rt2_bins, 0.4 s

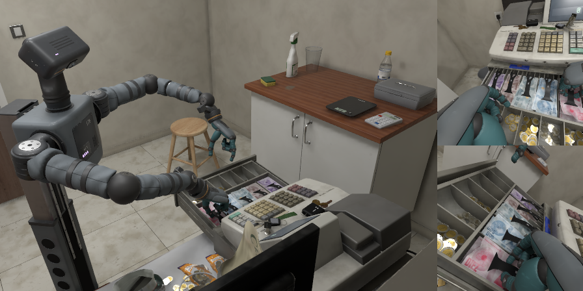R 501 60 87, 0 0 -100, 74 67 0, 5, tips 15 33 122, 16 62 123, 6 43 75, -10 40 66, -22 39 60. L 497 264 202, -17 -37 -91, -98 18 12, 47, tips 15 -4 124, 15 -89 125, 6 -43 74, -10 -40 66, -22 -39 59. Camera 696 -899 922, -15 85 -50, 99 15 -4

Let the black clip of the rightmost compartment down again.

0 128 128 128 128 128 128 252 129 129 130 129 125 129 128 128 126 128 128 126 129 129 126 128 128 128 128 128 128 130 128 128 128 128 128 128 128 128 128 128 128 128 128 128 128
